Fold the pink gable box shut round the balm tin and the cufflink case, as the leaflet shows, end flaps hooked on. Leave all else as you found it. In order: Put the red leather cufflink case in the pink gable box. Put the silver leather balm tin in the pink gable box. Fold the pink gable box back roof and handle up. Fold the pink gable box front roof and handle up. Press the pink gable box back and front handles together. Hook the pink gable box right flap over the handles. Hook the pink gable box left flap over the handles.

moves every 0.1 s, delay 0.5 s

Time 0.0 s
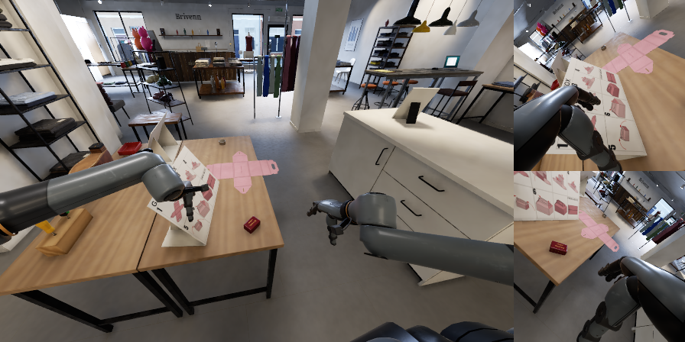C537 R553624337500600500468500595096t517487622i529606624m506607625r482607621e623545255 L440617355500600500531500405096t517513622i529394623m506393625r482393621e387551267 E482538

hold
B500500498
B500500493
B500500486
B500500478
R501500500 B500500472
B500500466
R501500500 L501500500 B500500460
L501500500 B500500454
B500500449
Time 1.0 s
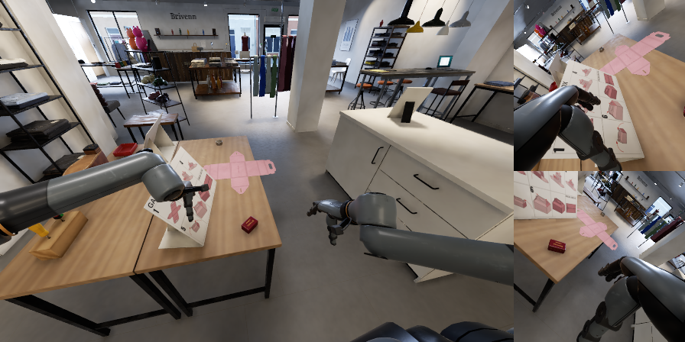C537 R554624337500600500468500595096t517487622i529606624m506607625r482607621e623545255 L440617355500600500531500405096t517513622i529394623m506393625r482393621e387551267 E482538

R501500499 L501499500 B500500444
B500500439
B500500434
L501500500 B500500430
B500500427
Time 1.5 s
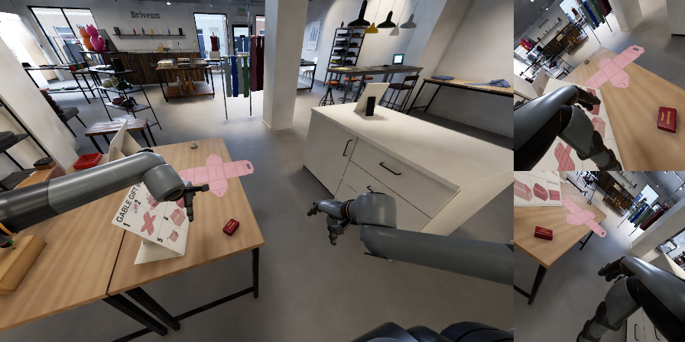C537 R554624337500600500468500595096t517487622i529606624m506607625r482607621e623545255 L440617355500600500531500405096t517513622i529394623m506393625r482393621e387551267 E482538

R501500500 B500500424
B500500420
B500500419
B500500418
B500500416
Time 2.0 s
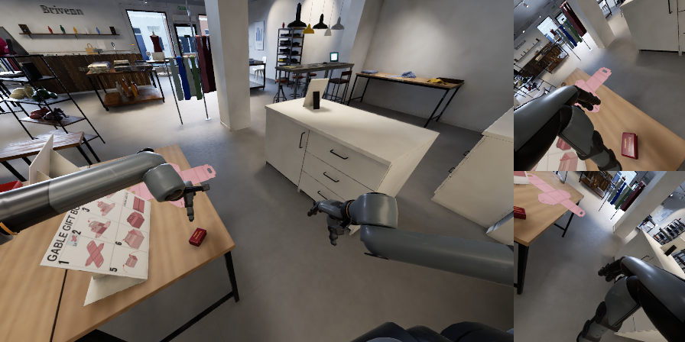C537 R554624337500600500468500595096t517487622i529606623m506607625r482607621e623545255 L440617355500600500531500405096t517513622i529394623m506393625r482393621e387551267 E482538

B500500416
B500500417
B500500418
B500500418
B500500420
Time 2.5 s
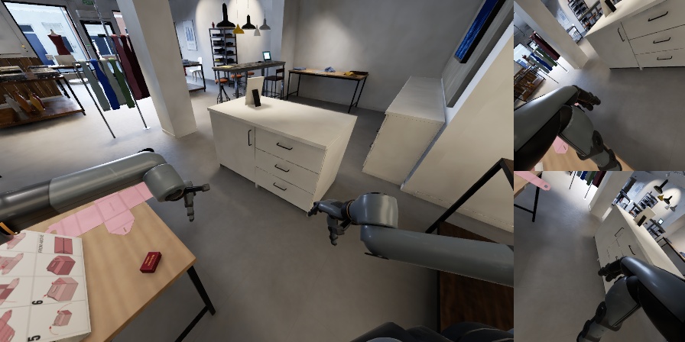C537 R554624337500600500468500595096t517487622i529606623m506607625r482607621e623545254 L440617355500600500531500405096t517513622i529394623m506393625r482393621e387551267 E482538

B500500423
B500500426
B500500430
B500500434
B500500438
